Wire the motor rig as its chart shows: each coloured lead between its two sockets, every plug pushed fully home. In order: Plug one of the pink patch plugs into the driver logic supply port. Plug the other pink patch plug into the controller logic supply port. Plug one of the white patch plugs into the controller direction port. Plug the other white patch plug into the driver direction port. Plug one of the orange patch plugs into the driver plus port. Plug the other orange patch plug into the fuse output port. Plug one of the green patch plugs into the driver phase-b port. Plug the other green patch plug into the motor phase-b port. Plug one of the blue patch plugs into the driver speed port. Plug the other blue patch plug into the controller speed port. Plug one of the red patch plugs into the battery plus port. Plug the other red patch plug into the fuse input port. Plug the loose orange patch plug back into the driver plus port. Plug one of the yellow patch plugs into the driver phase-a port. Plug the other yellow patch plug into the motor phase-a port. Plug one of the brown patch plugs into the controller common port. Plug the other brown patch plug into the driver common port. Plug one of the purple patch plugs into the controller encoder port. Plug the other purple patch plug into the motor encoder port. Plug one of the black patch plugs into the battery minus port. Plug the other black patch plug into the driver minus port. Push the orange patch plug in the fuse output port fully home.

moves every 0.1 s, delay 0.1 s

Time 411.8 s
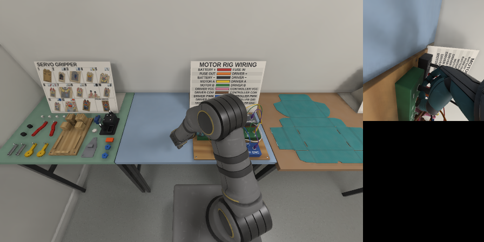C552 R532659361578562507492500600006t512525589i515549591m506538552e524559303 E500552

R500498500500506500500t501486502i498518500m500498506
R496494500t501486506i498518503m500500504
R492488500500503500500t501489504m499500507
R486475500t500495502m499501506
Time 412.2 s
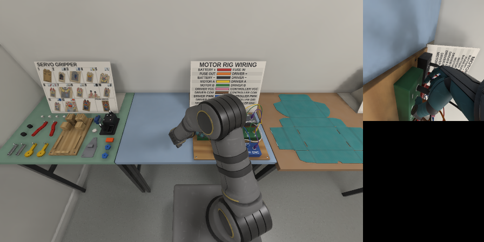C552 R532659361578562503497499600027t512512591i513566592m506536557e524560303 E500552

R481461500
R476446498500500503500m500500501
R471436497500501505500
R461434493499501509500
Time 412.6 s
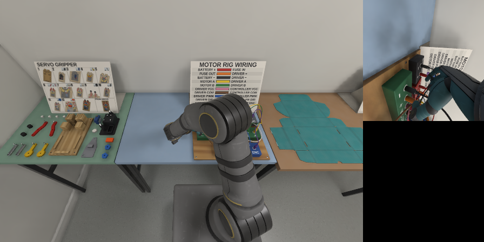C552 R525647361578563503497499600035t512507594i513572594m505537563e526553295 E500552

R451439490499501511500
R440448487499501513500
R432458485499501514500
R427471483499501514500
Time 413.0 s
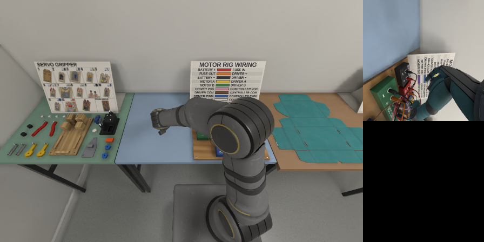C552 R510628358570572501499499600035t512507594i513572594m505536562e527548287 E500552

R426483483499501513500
R432493484499501510500
R441499487499500508500
R457502490
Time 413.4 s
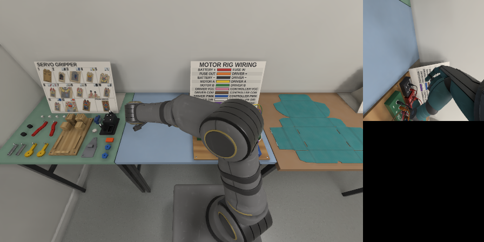C552 R487623352560580500500500600035t512507594i513572594m505536562e521551289 E500552

R472502493
R485501496500500501500
R494500499
hold
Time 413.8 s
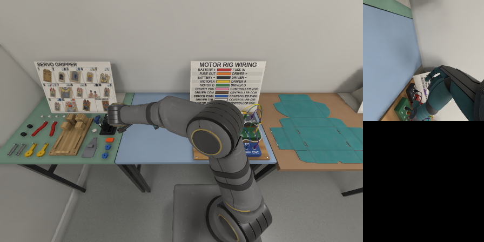C552 R478623350557582500499501600035t512507594i513572594m505536562e518554291 E500552

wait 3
Rt501499502i500502504m500500504
Rt502494508i501508509m499502518
Rt503488510i503514510m498519536
Rt502485507i504513506m499546538
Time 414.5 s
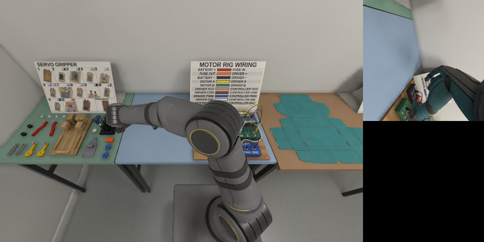C552 R477624350557582500499501600041t514504598i513578600m504536572e518554291 E500552

Rt501489503i504506503m499546526
Rt498495500i503503500m500537509
Rt498497500m500518500
hold
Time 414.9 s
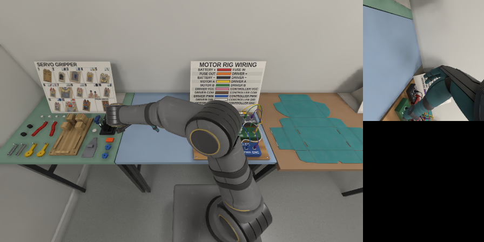C552 R477624350557582500499501600081t515491604i517588605m503581606e518554291 E500552

hold
hold
hold
R507499503t500503501i500493501m500496500
R515497506t500508501i500488501m500491500
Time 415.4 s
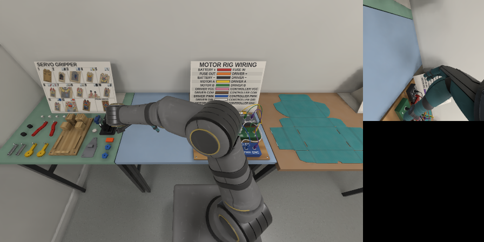C552 R477624350557582500499501600081t513489603i518589604m503589605e518554291 E500552

R529495511501502502500t500511501i500485501m500487500
R541493516501504503500t500512500i500487500m500487500
R550491520502507505500t499512500i500488500m500488500
R555490522502509507500t499512500i500488500m500488500
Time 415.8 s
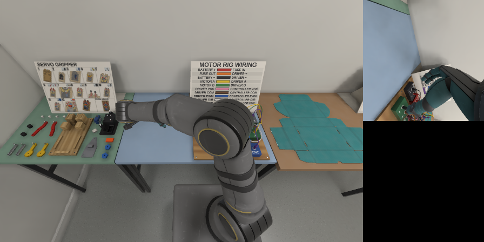C552 R487622354555583499503500600057t513503604i518570605m504574605e523550289 E500552

R557490522502510509500t500513500i500495500m500488500
R559490522502512510500t500511500i500495500m500495500
R559490523503513510500t500504500i500497500m500495500
R559490523503513511500t500503500
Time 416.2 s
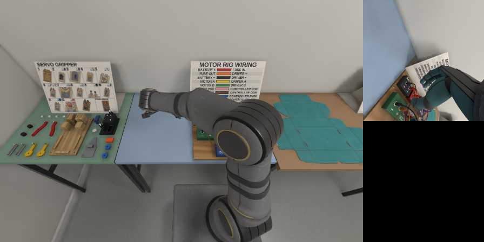C552 R504619361546588495515498599036t513515605i518563605m504564605e531547284 E500552

R559492523503514511500t500502500i500497500m500498500
R559493523503514511500t501514497i500491498m500495499
R559496523503514511500t500503500i500498500m500499500
R559498523503513511500t500499500i500502500
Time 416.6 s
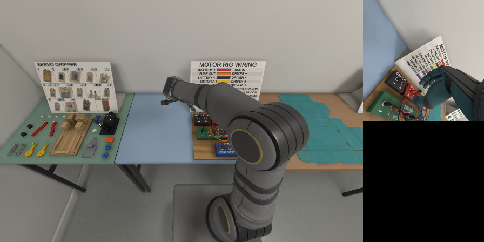C552 R522617368534593491530498596022t513523603i518556604m504560605e536545282 E500552

R559501523503513511500m500502501
R559503522503513511500
R559505522503512510500
R559508522503511508500
